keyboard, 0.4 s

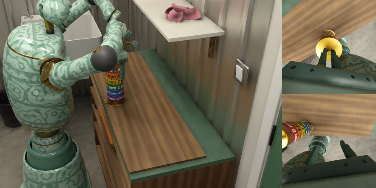R -107 791 1393, 1 100 0, 52 0 -85, 71. L -140 797 1573, 0 100 -1, -47 -1 -88, 15. Base. Camera 1076, 0 55 84, 100 0 0

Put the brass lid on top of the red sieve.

L> f6 z15
